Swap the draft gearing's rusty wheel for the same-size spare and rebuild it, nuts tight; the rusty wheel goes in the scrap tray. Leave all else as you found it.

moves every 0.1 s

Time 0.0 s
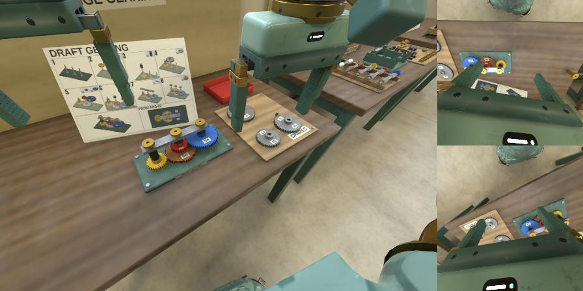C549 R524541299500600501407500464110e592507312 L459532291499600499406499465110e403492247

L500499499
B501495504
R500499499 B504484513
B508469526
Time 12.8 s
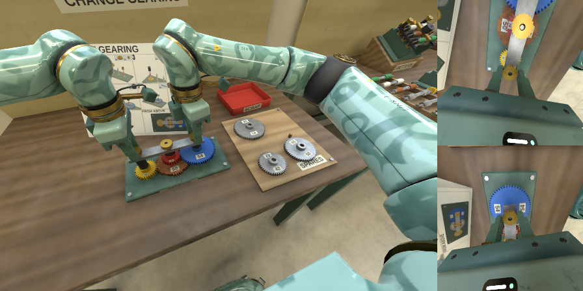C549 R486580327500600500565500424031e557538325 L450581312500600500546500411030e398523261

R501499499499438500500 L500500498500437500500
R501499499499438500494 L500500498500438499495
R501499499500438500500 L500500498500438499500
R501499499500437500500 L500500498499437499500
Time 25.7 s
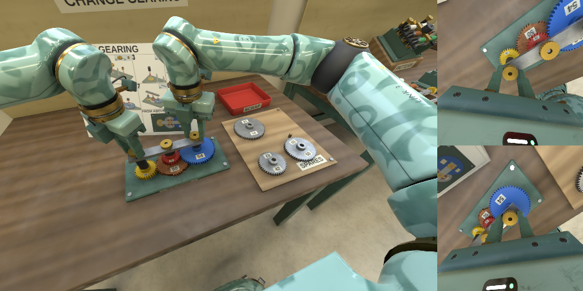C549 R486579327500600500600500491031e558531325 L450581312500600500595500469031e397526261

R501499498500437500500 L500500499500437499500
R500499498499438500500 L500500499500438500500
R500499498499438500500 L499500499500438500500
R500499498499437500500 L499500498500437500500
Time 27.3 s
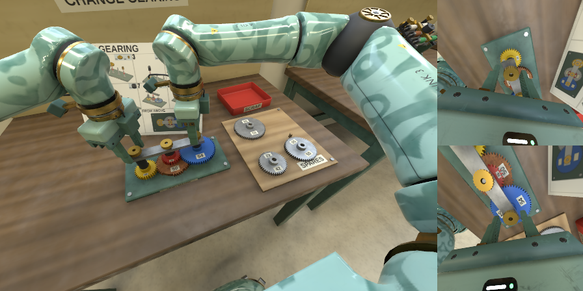C549 R486579326500600500509500600043e559522323 L450580311500600500530500595043e397534262

R500499500501562500500 L500499500500563500500
R500500500501563500500 L500499500501563500500
R500500499500563500500e500514502 L500499500501562500500
R500500499500562499500 L501499499501562500500
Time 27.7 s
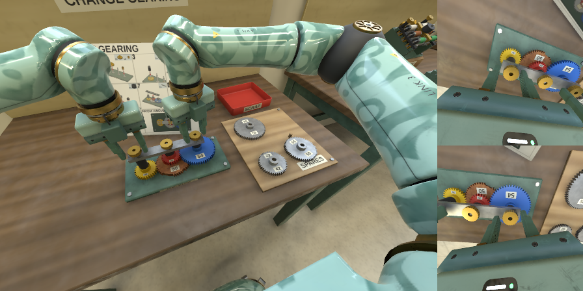C549 R486579327500600500584500555043e559527324 L450581312500600500594500535043e397529261

R501500499500562499500 L501499500501562501500
R501500499500562499500 L500499500500562501500
R500499499501562500500 L500499500500562500500
R500499500501562500500 L501499499500563500500e500495499
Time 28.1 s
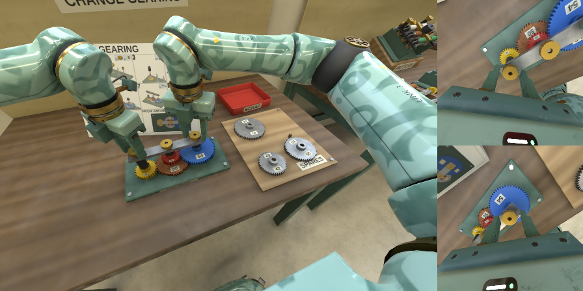C549 R486579327500600500595500469043e558532325 L450581312500600500586500448043e398524261

R500500499500562500500 L500499499501562500500
R500500499500562499500 L500500499500562500500
R500499499500562499500 L500499500500562500500
R500499499501558500500 L501499499500558500500
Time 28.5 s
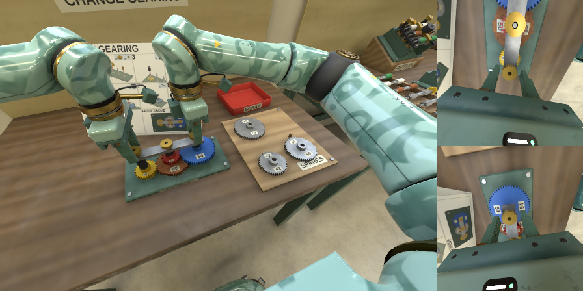C549 R486578326500600500535500406043e557537325 L450580312500600500513500401043e398521261

R501500500500537500500 L501499499500537500500
R500500500500514500500 L500499500500515500500
R500499499
hold
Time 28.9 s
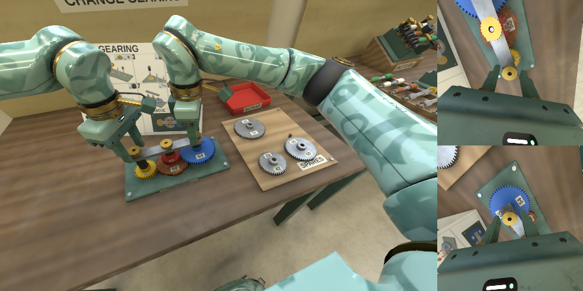C549 R486579327500600500502500400043e557539325 L450580312500600500479500402043e398520260

R501499499500496500483 L501500499500495500483
R501500500500475500500e500497500 L501500499500474500500
R500500500500452500500 L500499499500452500500
R500499498500439500500 L500499498500440500500
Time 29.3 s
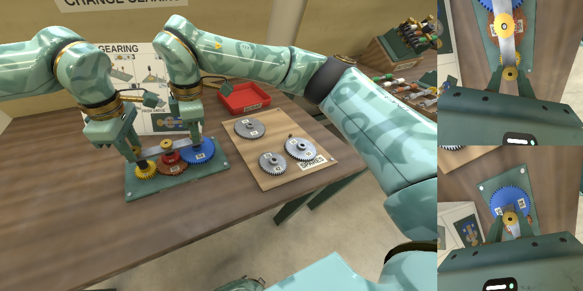C549 R486578327500600500535501406031e558537325 L450580312500600500513500401031e398521260

R500499498499437500500 L500499498500437500500
R501499498499437500494 L500499498500437500500
R501499498500437500500 L500499498499437500500
R501499498500438500500 L500499498499437499500
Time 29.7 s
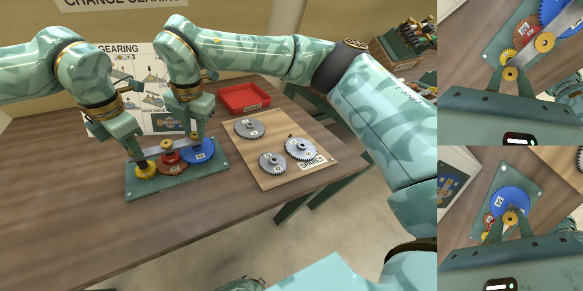C549 R486578327500600500595500470031e558531325 L450580312500600500586500448031e398524261

R500499498500438500500 L500499498500437499500
R500499498500438500500 L499499498500437500500
R500499498500437500500 L499499498499437500500
R500499498499437500500 L499500498499437499500e500514502
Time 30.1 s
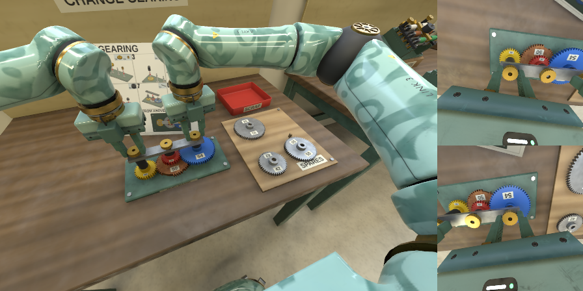C549 R486578327500600500583500556031e558526324 L450580312500600500593500536031e397528261

R500499498499438500500e501494499 L499500498500437499500
R500499498500437500500 L499500498500437500500
R500499498499438501500 L499500498499437500500
R500499498499438500500 L499500498499437500500
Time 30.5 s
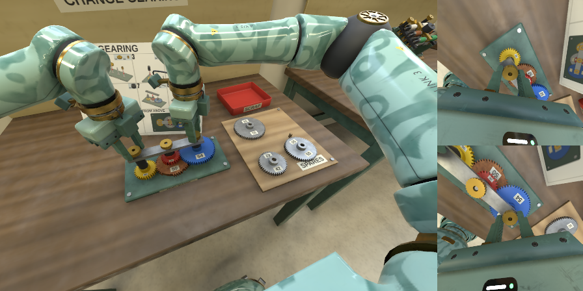C549 R486578327500600500508500600031e558522323 L450580312500600500530500595031e397534262

R500499498500437500500 L499500498499437500500
R500499498500438500500 L499500498499438500500
R500499498499445500512 L499500497499445500512
R500499498499487500500 L499500497500487500500
